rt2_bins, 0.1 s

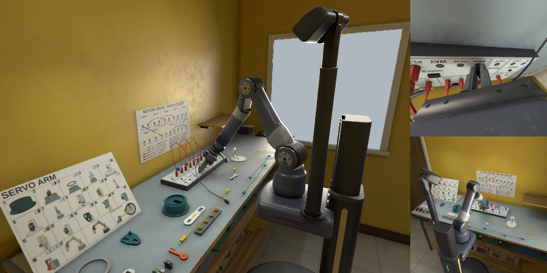R 556 -33 53, 53 29 -80, -47 88 1, 11. Base. Camera -106 1036 606, 49 -83 -27, -87 -50 -3

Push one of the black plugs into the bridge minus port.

0 128 128 128 128 128 128 195 128 128 128
